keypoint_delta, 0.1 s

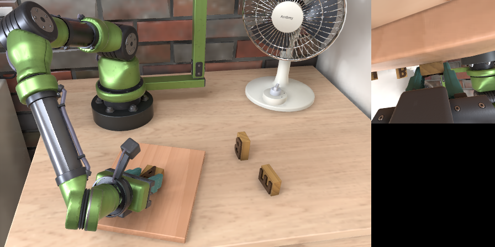R -76 501 544, 32 47 82, -93 0 37, 39. Camera 538, 0 56 83, 100 -1 0

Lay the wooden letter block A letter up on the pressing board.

R500500500520500492477500508
